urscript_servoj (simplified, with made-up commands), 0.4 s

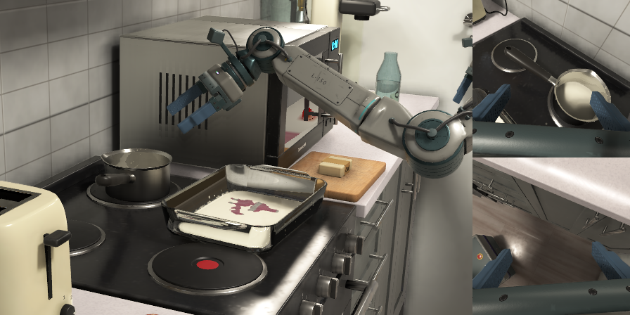R joints 40 11 78 33 -105 128, 718 -251 995, 20 38 -90, 86 -52 -3, 110. L joints 37 44 71 -1 -75 -131, 668 767 1095, 37 70 -61, 90 -43 5, 110. Torso joints 828. Camera -503 1619 1451, 73 -62 -29, -64 -77 4
right: servoj([0.7023, 0.1834, 1.3529, 0.5767, -1.8282, 2.2307])
right: rq_move(0)
left: servoj([0.6384, 0.7678, 1.2432, -0.0183, -1.3066, -2.2827])
left: rq_move(1)
set_torso([0.828])

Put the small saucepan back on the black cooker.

right: servoj([0.7037, 0.1822, 1.3497, 0.5745, -1.8266, 2.2294])
left: servoj([0.5695, 0.8231, 1.4030, 0.0676, -1.4034, -2.3276])
